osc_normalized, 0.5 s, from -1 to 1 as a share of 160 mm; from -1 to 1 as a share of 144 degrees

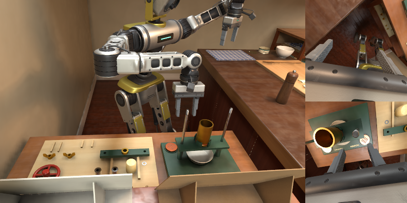R 425 -218 237, 13 -11 -99, -62 -78 0, 54. L 318 256 411, 0 0 -100, 0 -100 0, 110. Base. Camera 775 -802 703, -57 63 -54, 72 69 5

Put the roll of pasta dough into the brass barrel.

[-0.335, -0.509, -0.373, 0.021, 0.023, -0.005, 0.01, 0.000, 0.000, 0.000, 0.000, 0.000, 0.000, -1.00, 0.000, 0.000, 0.000]
